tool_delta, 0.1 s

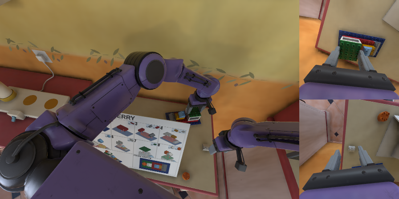R 303 625 165, 0 100 0, -99 0 -12, 55. L 244 650 382, 0 100 0, -99 0 -12, 57. Base. Camera 739, 0 82 57, 100 0 0

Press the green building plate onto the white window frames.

R498499501500500500500 L500500511500500500488 B500500500
